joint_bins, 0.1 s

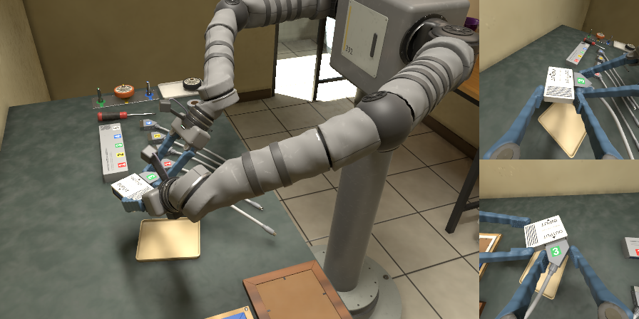R joints 90 0 -105 72 -151 67 60, 709 129 148, 70 17 -70, 24 -97 0, 45. L joints 92 37 -118 53 -26 59 -105, 744 210 164, 32 -76 -57, -93 -38 -1, 64. Camera 780 941 776, -27 -76 -59, -95 33 1

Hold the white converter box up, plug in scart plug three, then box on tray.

128 128 128 128 128 128 128 73 128 128 128 128 128 128 128 112
